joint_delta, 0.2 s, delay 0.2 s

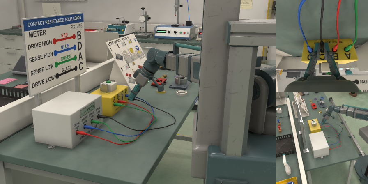R joints -42 89 59 59 20 -64 -42, 500 504 65, 10 51 -86, -98 18 0, 11. Torso joints 603. Base. Camera -887 225 530, 94 17 -30, 18 -98 0

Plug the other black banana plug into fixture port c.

R498499502502499499499489 B500500500
